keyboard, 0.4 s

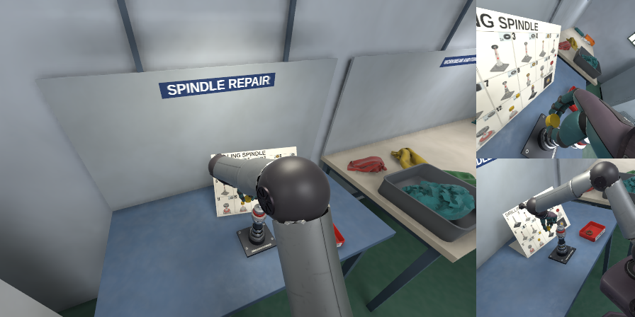R 42 578 531, -1 100 1, 92 0 40, 19, tips 15 27 124, 24 61 125, 6 62 125, -10 42 56, -22 41 51. Base. Camera 765, 0 58 81, 100 0 0

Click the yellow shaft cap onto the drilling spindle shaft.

> d28 r47 s47 e2 x15 thumb 1 1 -1
